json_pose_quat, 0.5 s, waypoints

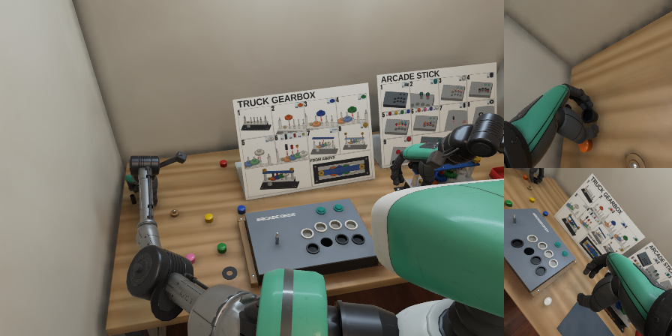R 499 -57 204, 0 0 -100, 79 61 0, 40, tips 15 19 124, 24 74 125, 6 74 125, -10 40 66, -22 39 59. L 595 631 18, -1 1 -100, -80 -60 1, 38, tips 15 -20 124, 24 -73 125, 6 -73 125, -10 -41 66, -21 -39 60. Base. Camera -183 212 789, 77 11 -63, 12 -99 -2
{"right": {"position": [0.499, -0.057, 0.204], "rotation": [0.001, 0.440, 0.898, -0.001], "gripper": 0.040, "thumb": [0.015, 0.019, 0.124], "index": [0.024, 0.074, 0.125], "middle": [0.006, 0.074, 0.125], "ring": [-0.010, 0.040, 0.066], "little": [-0.022, 0.039, 0.059]}, "left": {"position": [0.595, 0.631, 0.018], "rotation": [0.000, 0.896, -0.445, -0.008], "gripper": 0.038, "thumb": [0.015, -0.020, 0.124], "index": [0.024, -0.073, 0.125], "middle": [0.006, -0.073, 0.125], "ring": [-0.010, -0.041, 0.066], "little": [-0.021, -0.039, 0.060]}, "base": [0.000, 0.000, 0.000]}

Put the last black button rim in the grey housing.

{"right": {"position": [0.499, -0.057, 0.205], "middle": [0.006, 0.075, 0.125], "ring": [-0.010, 0.040, 0.065], "little": [-0.021, 0.039, 0.059]}, "left": {"position": [0.596, 0.631, 0.022], "rotation": [0.001, 0.896, -0.445, -0.008], "gripper": 0.010, "thumb": [0.016, -0.032, 0.123], "index": [0.023, -0.063, 0.125], "middle": [0.007, -0.064, 0.124], "ring": [-0.010, -0.041, 0.064], "little": [-0.021, -0.039, 0.059]}}
